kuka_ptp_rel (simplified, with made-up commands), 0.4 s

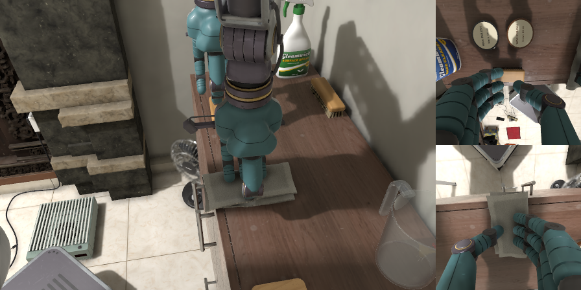R joints 28 43 -1 112 -51 20 -23, 558 -432 35, 4 1 -100, 75 66 4, 24, tips 0 -27 232, 37 25 235, 0 25 235, -37 25 235. L joints -58 101 -78 65 74 72 40, 739 -215 96, -1 1 -100, -74 -67 0, 24, tips 0 27 232, 37 -25 235, 0 -25 234, -37 -24 234. Torso joints 199. Camera 97 -714 631, 58 46 -67, 59 -81 -4

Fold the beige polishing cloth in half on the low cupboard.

R: PTP_REL {A1 6.69, A2 0.17, A3 8.80, A4 0.07, A5 -10.26, A6 4.90, A7 7.46}
R: GRIP(30.3)
R: SET_thumb({thumb_x 0.0, thumb_y -5.0, thumb_z -0.6})
R: SET_index({index_x 0.0, index_y 3.4, index_z 0.6})
R: SET_middle({middle_x 0.0, middle_y 3.7, middle_z 0.1})
R: SET_ring({ring_x 0.0, ring_y 3.9, ring_z -0.2})
L: GRIP(30.1)
L: SET_thumb({thumb_x 0.0, thumb_y 5.1, thumb_z -0.3})
L: SET_index({index_x 0.0, index_y -4.6, index_z 0.7})
L: SET_middle({middle_x 0.0, middle_y -3.4, middle_z 0.1})
L: SET_ring({ring_x 0.0, ring_y -4.9, ring_z 0.1})
